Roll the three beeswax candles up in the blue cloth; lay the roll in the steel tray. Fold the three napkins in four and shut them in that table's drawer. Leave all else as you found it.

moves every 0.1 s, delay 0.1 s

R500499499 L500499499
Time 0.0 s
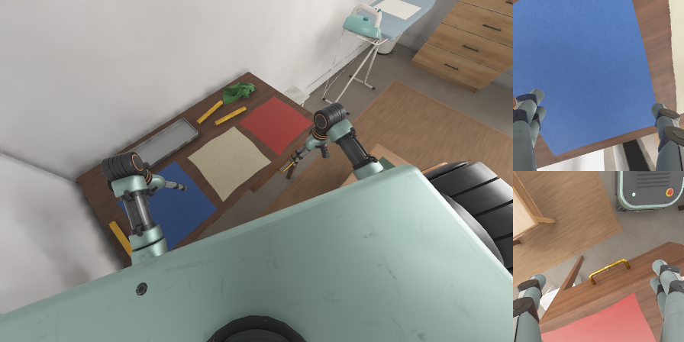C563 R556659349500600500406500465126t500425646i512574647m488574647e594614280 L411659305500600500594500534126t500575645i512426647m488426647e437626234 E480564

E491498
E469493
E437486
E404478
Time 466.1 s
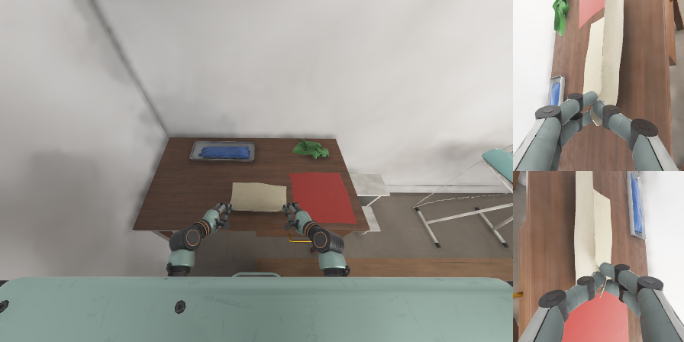C554 R534669323463564568501427569000t500499644i512509647m488513646e557622205 L472669323542563566500573431000t500501645i512491648m488492646e455623206 E500555

R502482506500498501500 L502481506500501498500
R502484505 L502483506499501498500
R503484505499499501500 L503483505
R503484505 L503483504500501499500
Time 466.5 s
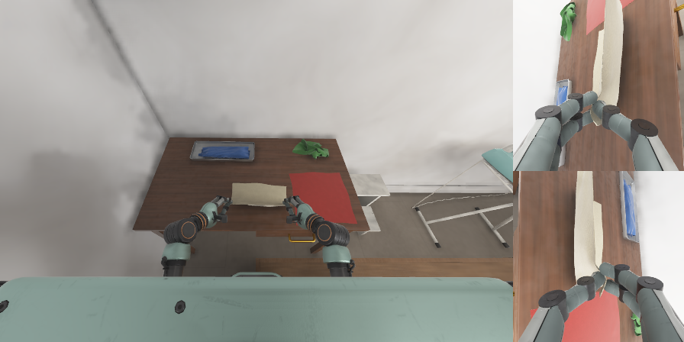C554 R534661326461564567500428569000t500499644i512509647m488513646e558624208 L472661326544562565500572431000t500501645i512491648m488492646e453624209 E500555

R503485504 L504484503500501499500
R503484503500500501500 L503484503
R503483503499500501500 L503483503499501500500
R504484503 L504482503
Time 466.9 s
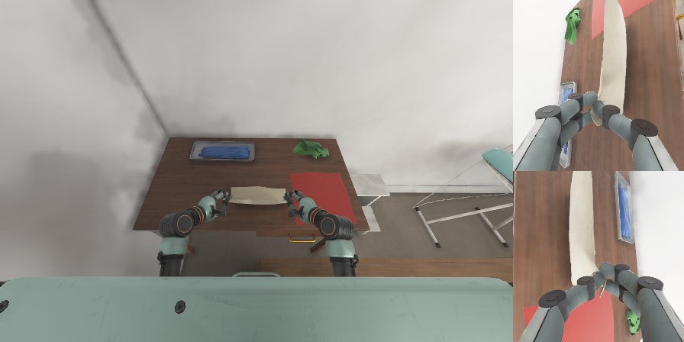C554 R534654327461564566500428570000t500499644i512509647m488513646e558625210 L472654327546562564500572430000t500501645i512491648m488492646e453625212 E500555

R504484503499499500500 L504482503499501500500
R505484503 L504483503499501499500
R505483503499500500500 L504483503
R504483503 L504483502499500500500
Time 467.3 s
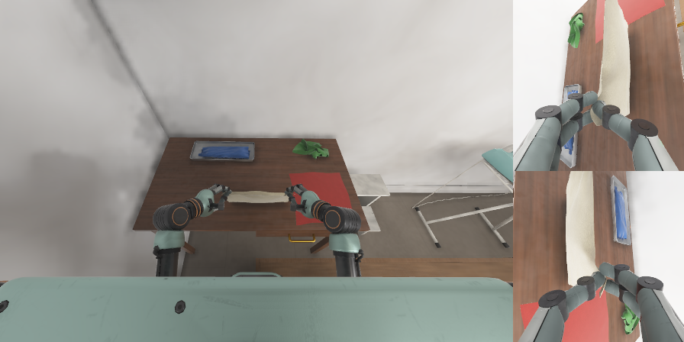C554 R535645329460566564500430572000t500499644i512509647m488513646e559626214 L472645329547563562500570429000t500501645i512491648m488492646e452627216 E500555

R504483503499500501500 L504483502499500500500
R505484503 L504483502
R506485502 L505484502499501500500
R506485502500500500500 L505484502
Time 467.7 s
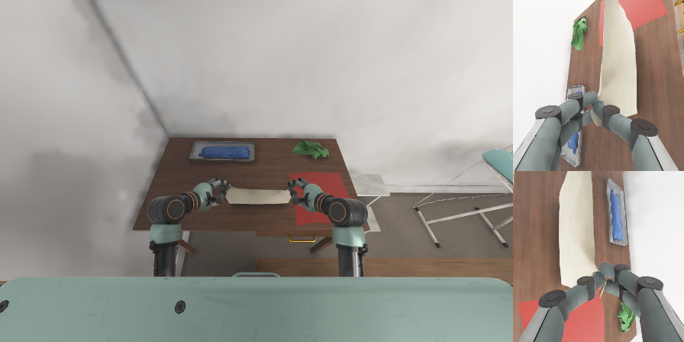C554 R535638330460566563501431572000t500499644i512509647m488513646e559627218 L472638330548564561500569428000t500501645i512491648m488492646e453628221 E500555

R506486502499500500500 L505485502
R506487502 L505486502500500499500
R506487502 L505487502499500499500
R506489502500500500500 L505488501
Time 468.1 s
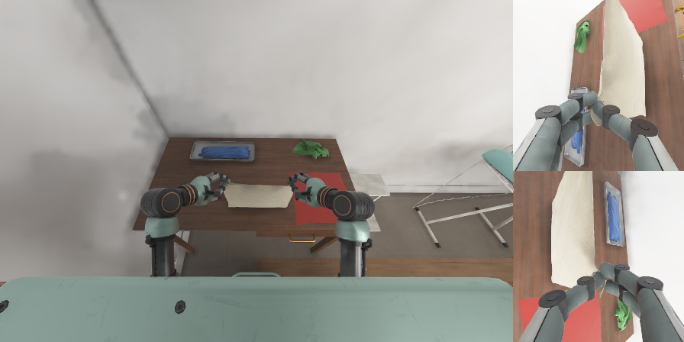C554 R535631331460567562500432573000t500499644i512509647m488513646e558628223 L472631331549564559500568427000t500501645i512491648m488492646e452629226 E500555

R507490502 L505490501
R507492502 L505491501500501500500
R507496501500500500500
hold
